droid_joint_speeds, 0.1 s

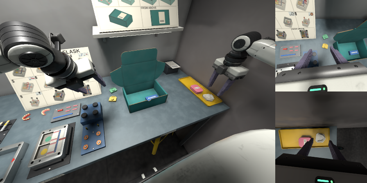R joints 121 93 -112 93 81 -101 102, 342 -603 888, -3 -13 -99, -97 23 0, 68. L joints 100 30 -85 109 75 -80 82, 516 34 975, 48 -21 -85, -5 -98 21, 80. Torso joints 280. Base. Head -22 44. Camera 146 -31 1253, 67 -27 -69, -38 -93 0

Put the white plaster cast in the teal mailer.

[0.00, 0.00, 0.00, 0.00, 0.00, 0.00, 0.00, 0.47, 0.00, 0.00, 0.00, 0.00, 0.00, 0.00, 0.00, 0.38, 0.000, 0.000, 0.000, 0.00, 0.00, 0.00]
